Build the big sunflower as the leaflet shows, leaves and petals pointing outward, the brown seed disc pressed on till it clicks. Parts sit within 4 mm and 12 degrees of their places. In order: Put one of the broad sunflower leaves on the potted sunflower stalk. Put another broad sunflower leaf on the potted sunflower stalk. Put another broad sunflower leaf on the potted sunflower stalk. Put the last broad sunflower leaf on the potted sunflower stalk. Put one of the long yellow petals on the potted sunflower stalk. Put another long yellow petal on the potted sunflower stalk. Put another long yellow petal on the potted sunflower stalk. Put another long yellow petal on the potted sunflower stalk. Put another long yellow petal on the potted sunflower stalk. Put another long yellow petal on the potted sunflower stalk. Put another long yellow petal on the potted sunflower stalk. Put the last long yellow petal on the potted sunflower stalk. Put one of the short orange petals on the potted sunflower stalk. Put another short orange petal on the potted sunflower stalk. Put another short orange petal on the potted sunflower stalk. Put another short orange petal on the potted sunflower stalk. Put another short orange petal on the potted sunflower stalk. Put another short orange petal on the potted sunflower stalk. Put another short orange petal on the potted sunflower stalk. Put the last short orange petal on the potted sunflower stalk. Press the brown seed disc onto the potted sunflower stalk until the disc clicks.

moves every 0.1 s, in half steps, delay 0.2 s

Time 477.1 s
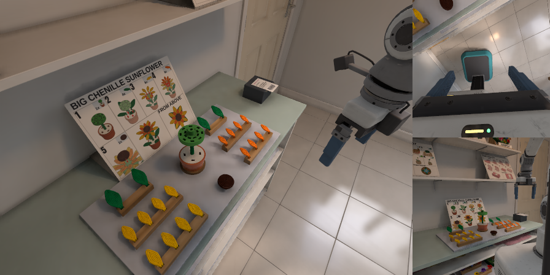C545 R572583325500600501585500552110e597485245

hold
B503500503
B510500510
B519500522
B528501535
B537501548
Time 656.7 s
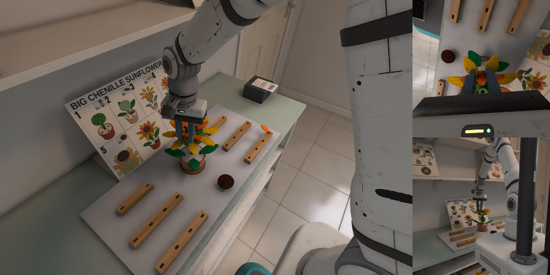C545 R486614360499600494402500522022e534498308

R500504500
R500500500
hold
hold
R500500500500500500510
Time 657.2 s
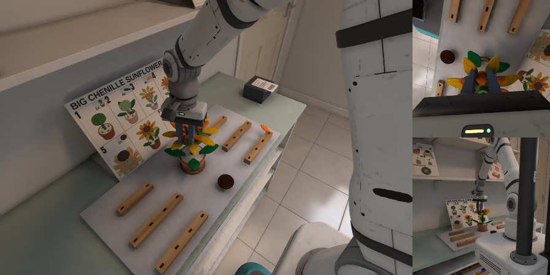C545 R486615360499600494402500522022e533498309

R500500500500500500505
hold
hold
hold
hold
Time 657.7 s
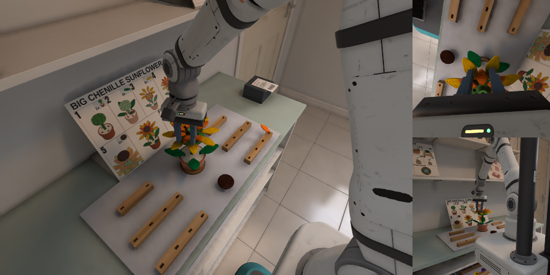C545 R486615360499600494402500522029e533498309

R500494500
R500486500
R500476500
R500466500
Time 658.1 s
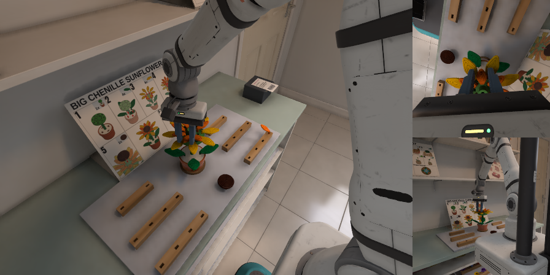C545 R486615360499600494402500522027e533498309

R509462505
R523464516500502500500
R545474534500508500500
R569492552500522500500
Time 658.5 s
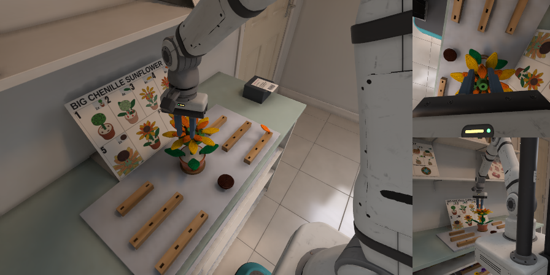C545 R487608361499600494402500522027e536496307

R582508562501540499500
R582518562501558499500
R576522559501570499500
R573526556503574497500
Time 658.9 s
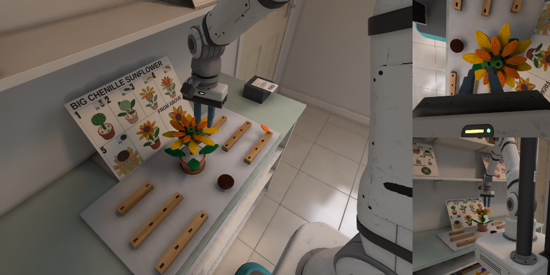C545 R501607372498600495409500541027e541496309

R571528554503576497500
R569528552503576497500
R570530551501576496500
R571532554501574496500
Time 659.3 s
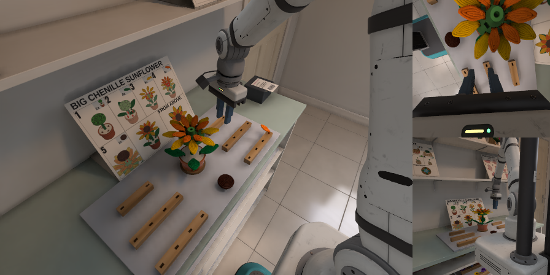C545 R516612383496600497443500582027e546498316

R569534552501574496500
R569534552501574496500
R569538549501576496500
R568540548500576497500
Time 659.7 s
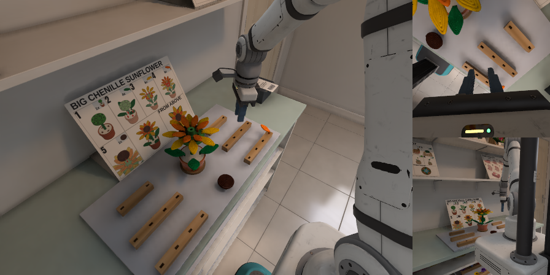C545 R531619394498600499493501600027e550502324

R569544549500572497500
R573550556500564497500
R576560556500550497500
R572568552501528499500
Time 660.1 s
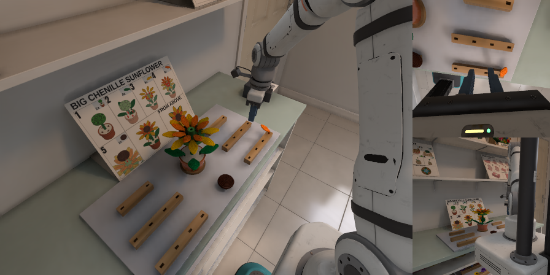C545 R545628405499600500544501590027e555508334

R558564541501512499500
R536554526
R517538514
R506522506
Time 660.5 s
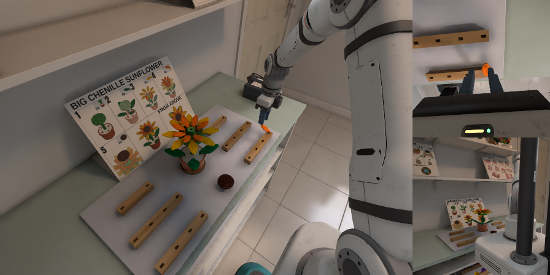C545 R558641415500600499561501579027e562519346

hold
hold
R499500499
hold
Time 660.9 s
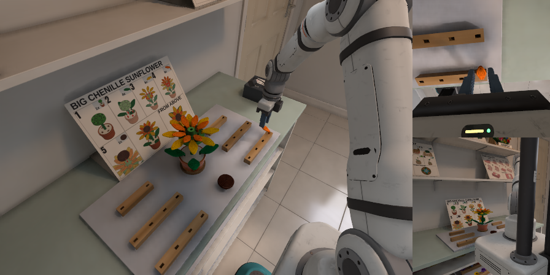C545 R560645416500600500561500580027e563523349

hold
R500512500501500501505
R499524499
R499528499
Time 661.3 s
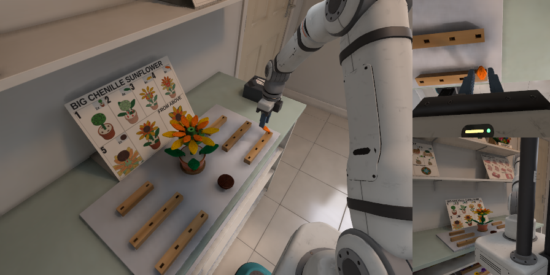C545 R560645416500600500560500580027e563523349

R500522500
R500512500
hold
R500500500
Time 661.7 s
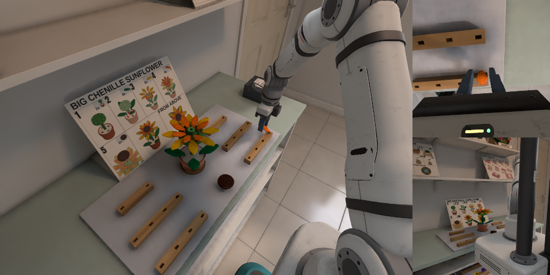C545 R560650416500600500560500580032e563525351

hold
R500500500500500500469
hold
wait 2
R500498500
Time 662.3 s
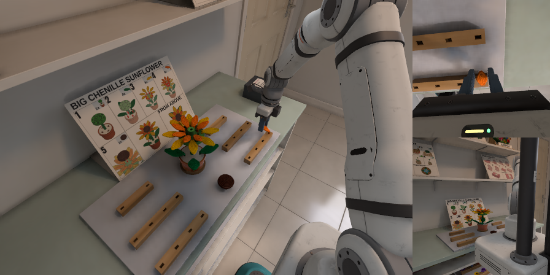C545 R560651416500600500560500580023e563526351

R500492500
R500482500
R500470500
R497460497
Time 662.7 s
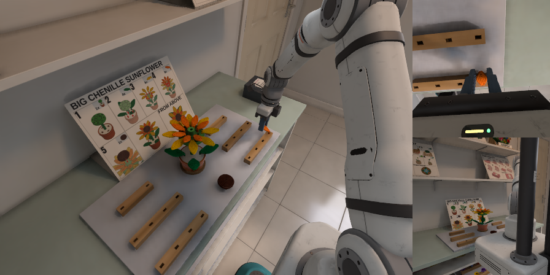C545 R560650416500600500560500580022e563525351

R486442489500504500500
R471430478500514500500
R457426467500538500500
R450432460500560500500
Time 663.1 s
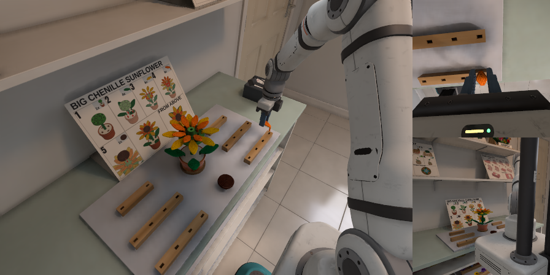C545 R558642415500600501561500579022e562520347

R450442463500574500500
R455454466501580501500
R458460468501582501500
R458462468501584501500
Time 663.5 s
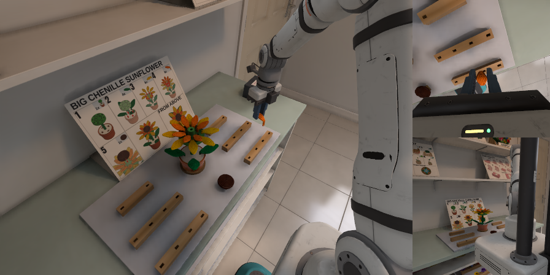C545 R549628408500600502586499551022e558510337

R458462468503584500500
R457464467503582500500
R457464467501582499500
R457466464501584499500
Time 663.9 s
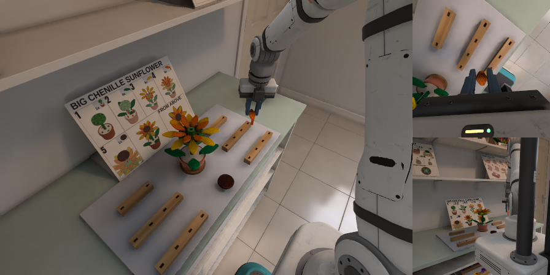C545 R540620401500600503600500494022e554504328

R455468466501584499500
R457470464501582499500
R457470464501582499500
R455470463503584497500
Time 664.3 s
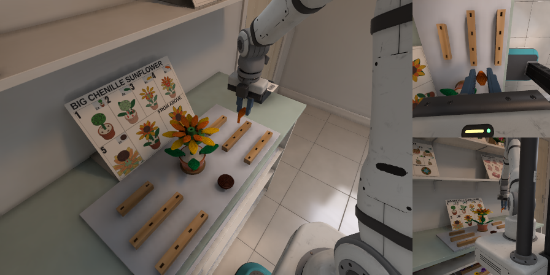C545 R531613394503600504579500439022e551499321

R452472463503584497500
R451476462501582499500
R444476455500580497500
R437478448500576497500
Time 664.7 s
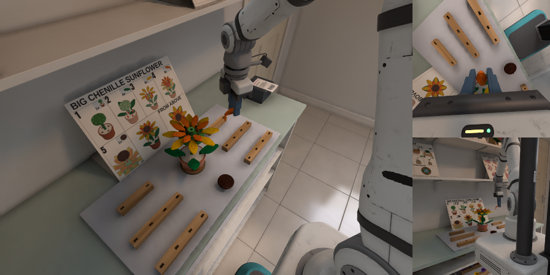C545 R522607386506600503532501405022e548496314

R428492442501554499500
R429510444500530500500
R448528459500514500500
R471536478
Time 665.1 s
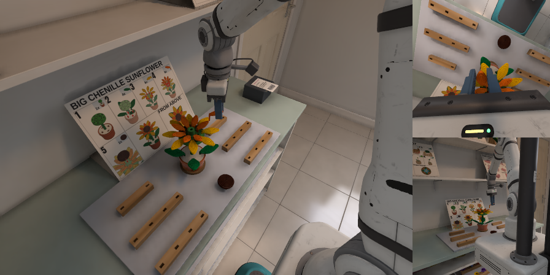C545 R509603376508600499482501402022e544495309

R490528493499500501500
R499514499
hold
hold
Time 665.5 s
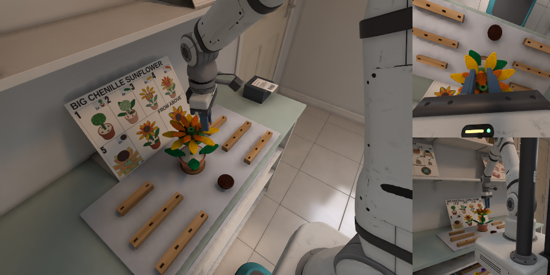C545 R501609370508600499476501403022e539496309

R500500500
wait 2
R503504500500502500500
R503510500
R503512500501502499500
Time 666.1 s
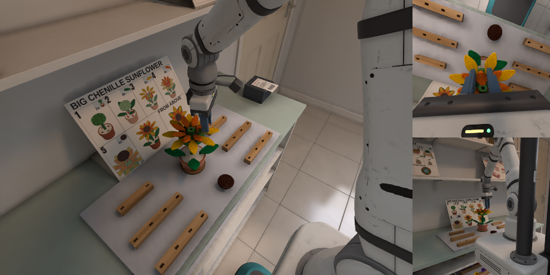C545 R501610370508600498477500403022e539497310

R501510501
R500508500
R501508499
R499506499
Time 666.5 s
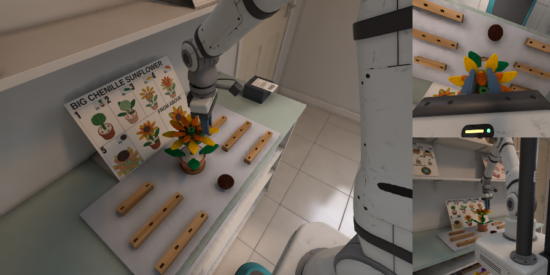C545 R502612370508600499475501403022e539497310

R500504500
R500506503
R501508501
R500510500
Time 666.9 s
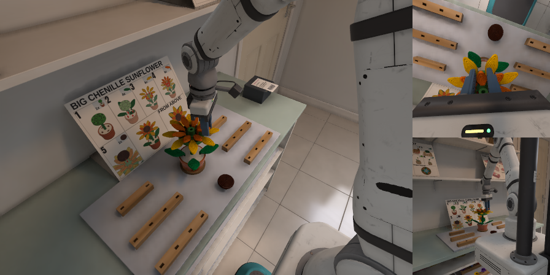C545 R502613370508600499475501403022e538497311

R500510500
hold
hold
hold
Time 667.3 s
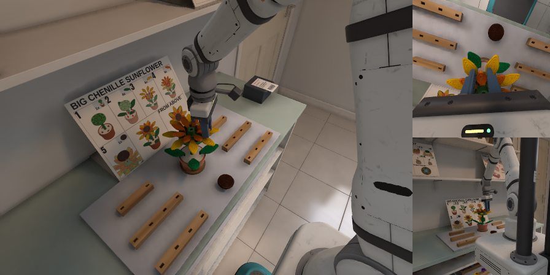C545 R502615370508600499475501403022e537498312

R500500500500500500510
R500500500500500500505
hold
hold
hold
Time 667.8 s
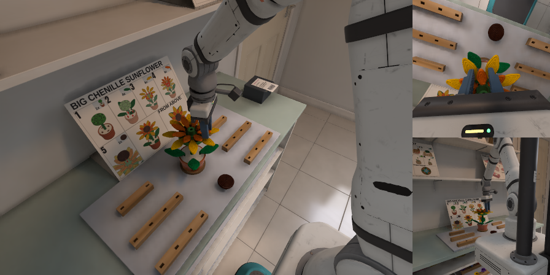C545 R502615370508600499475501403032e537498312

hold
R500496500
R500488500
R500478500
R500466500
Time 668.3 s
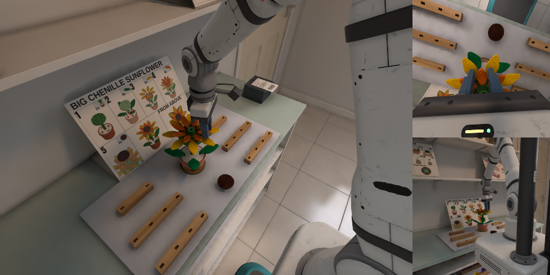C545 R501615370508600499475501403027e537498312

R501454499500498500500
R503436497500490500500
R508428491499474501500
R517436483499450501500
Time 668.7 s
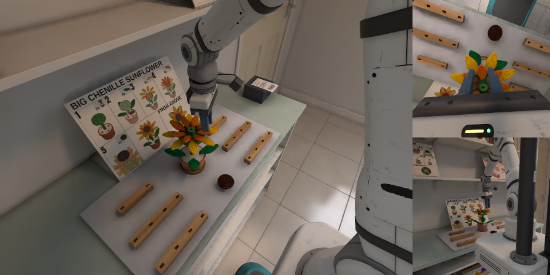C545 R502607370508600499477501403027e539496309

R523458475499432501500
R526488473500424503500
R526512473497422503500
R525528474497422503500
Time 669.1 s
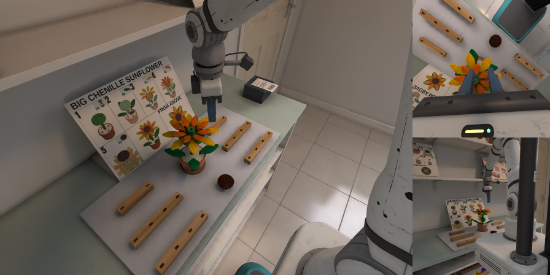C545 R505596366507600502514501401027e546491300

R521534478497420503500
R518538478499420501500
R515538481499420501500
R514540483497422503500
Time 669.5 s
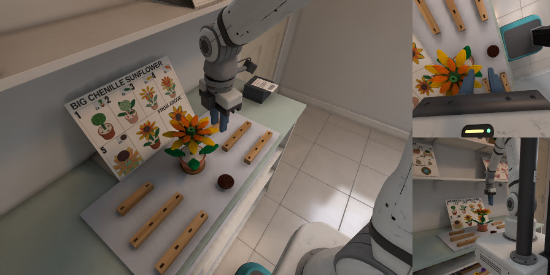C545 R510602361504600504565501424027e549489296

R514540483496422502500
R512542484497420500500
R511542486497420500500
R512544487497422500500
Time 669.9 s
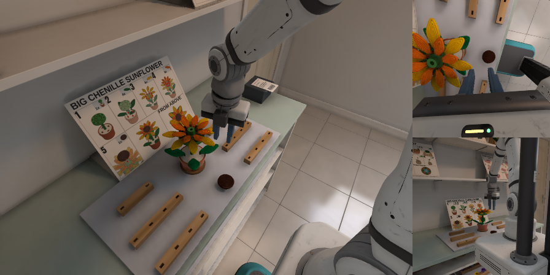C545 R513610357501600503596500471027e549490297

R511544488497422500500
R508544488497420500500
R508546488497420500500
R510550490497422500500
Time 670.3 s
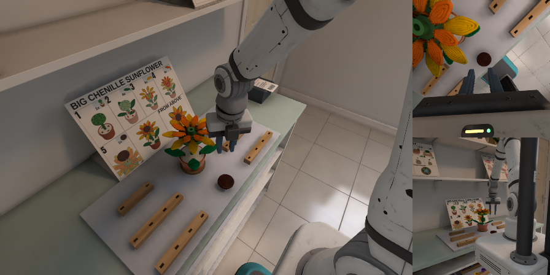C545 R515619355499600502596500527027e548491301

R510560490499428499500
R510574490499444499500
R507576493499464499500
R506564494500484500500
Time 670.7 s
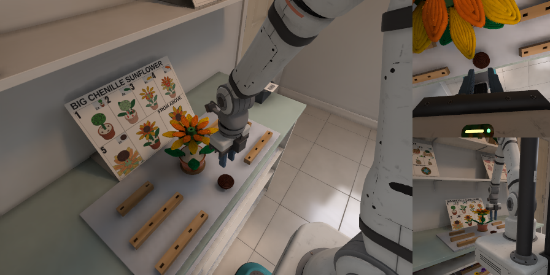C545 R517631353500600500569500572027e544494308

R503542497
R501522499
R500510500500500500500
hold
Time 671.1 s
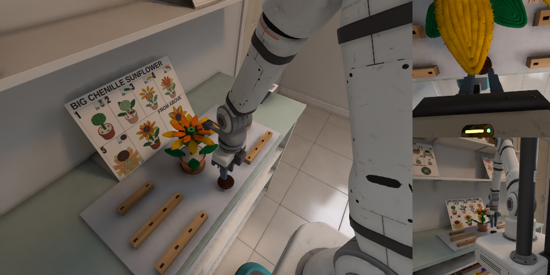C545 R518643352500600500561500580027e538501317

hold
hold
R501502499500500500540
R501506499
R501510499
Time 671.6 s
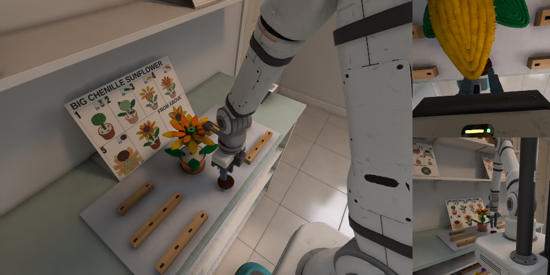C545 R518644352500600500561500580027e538501318

R501512499
R501514499
R500516500
R500518500
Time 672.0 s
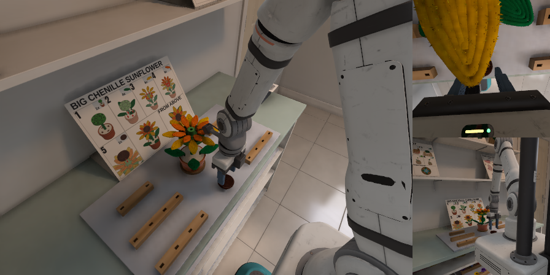C545 R518646352500600500560500580059e537502320

R500520500
R500520500
R500522500
R500518500
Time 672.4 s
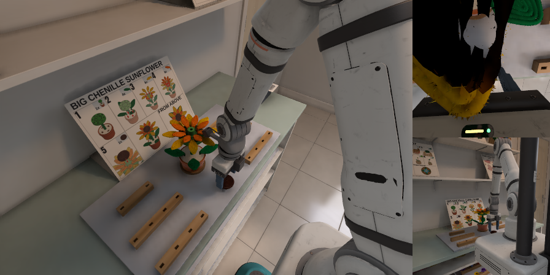C545 R518650352500600500561500580067e535505322

R500514500
hold
R500502500
hold
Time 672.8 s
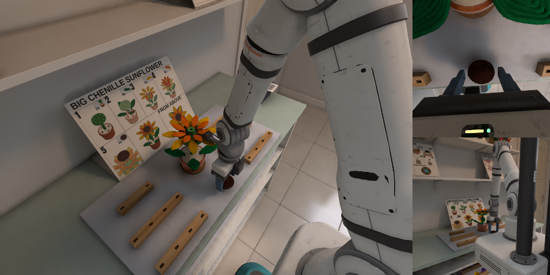C545 R518654352500600500561500580067e534507325

hold
R500500500500500500460
R500500500500500500460
R500500500500500500460
hold
R500500500500500500460
R500500500500500500490
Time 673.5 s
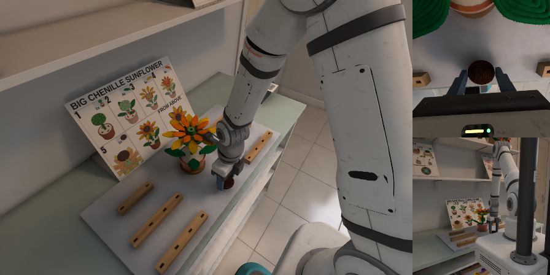C545 R518654352500600500561500580056e533508326

R500496500500500500490
R500488500500500500490
R501476499
R501464499
R500448500
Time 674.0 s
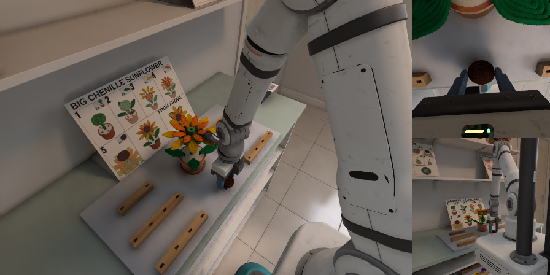C545 R518653352500600500561500580055e534507325

R499430501500502500500
R497410503500506500500
R494390506500512500500
R486380512500518500500
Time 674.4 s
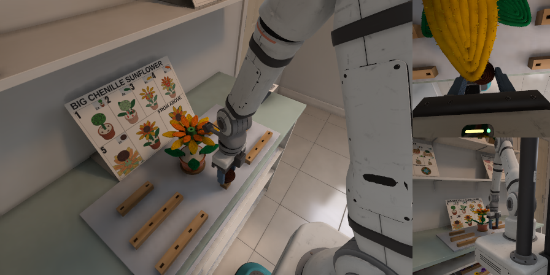C545 R518642352500600500561500579055e538500317

R479378516500522500500
R468384525500524500500
R454392534500524500500
R439414547500522500500
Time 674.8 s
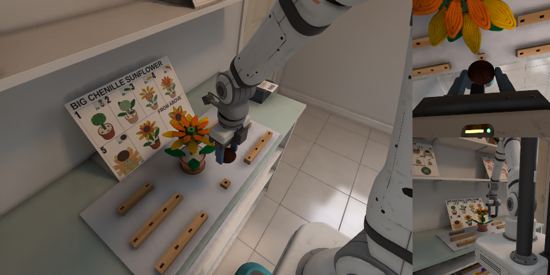C545 R515619354500600501570500572055e548491301

R422446558500520500500
R415486563500516500500
R417524561500512500500
R433542550
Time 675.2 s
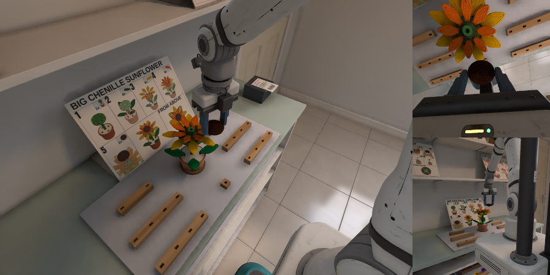C545 R504600362500600501580500560055e547490298

R458544532
R479532516
R492518506
hold
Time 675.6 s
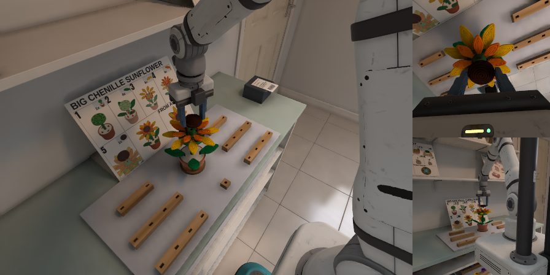C545 R490606372500600500583500555055e537497310

R500502500
hold
hold
R500502500
R500508500501500501500
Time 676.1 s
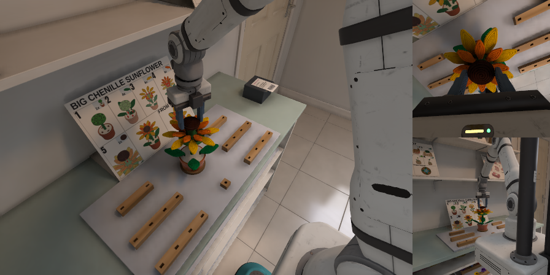C545 R489609373500600501583500556055e535499311

R499510499
R499512499501498501500
R499510499500492500500
R501510499500484500500
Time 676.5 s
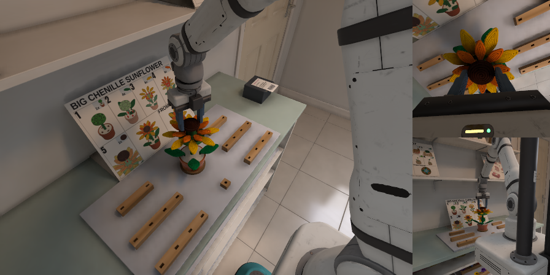C545 R489610373499600501583500556055e535499312

R500508500500476500500
R500510500500470500500
R500506500500466500500
R500506500500468500500
